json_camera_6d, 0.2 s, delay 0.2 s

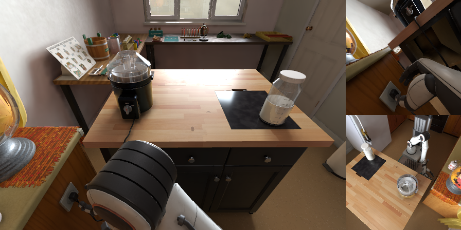R -352 332 643, -96 13 25, 10 -69 72, 41, tips 21 35 177, 34 97 178, 9 97 177, -14 58 90, -31 56 81. Base. Head 0 38. Camera 1398, 0 -79 -61
{"arm": {"position": [-0.352, 0.332, 0.643], "rotation": [-0.264, -0.713, -0.650, 0.096, -0.690, 0.718], "gripper": 0.041, "thumb": [0.021, 0.035, 0.177], "index": [0.034, 0.097, 0.178], "middle": [0.009, 0.097, 0.177], "ring": [-0.014, 0.058, 0.090], "little": [-0.031, 0.056, 0.081]}, "base": [0.000, 0.000, 0.000], "head": [-0.002, 0.662]}

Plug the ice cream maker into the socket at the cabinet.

{"arm": {"position": [-0.352, 0.326, 0.638], "rotation": [-0.262, -0.713, -0.651, 0.096, -0.690, 0.717], "gripper": 0.040, "thumb": [0.021, 0.035, 0.177], "index": [0.034, 0.098, 0.178], "middle": [0.009, 0.097, 0.177], "ring": [-0.014, 0.057, 0.093], "little": [-0.031, 0.056, 0.084]}, "base": [0.000, 0.000, -0.001], "head": [-0.003, 0.662]}
